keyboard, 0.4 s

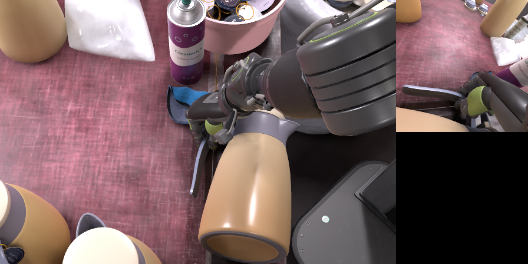R 33 825 361, 13 93 -33, -74 31 59, 3, tips 16 40 112, 27 59 112, 6 60 113, -12 47 59, -25 44 54. Camera 845, 2 91 42, 100 -2 0

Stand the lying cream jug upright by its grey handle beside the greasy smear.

> d1 r1 s1 x3 ring 0 1 -3 little 0 1 -2
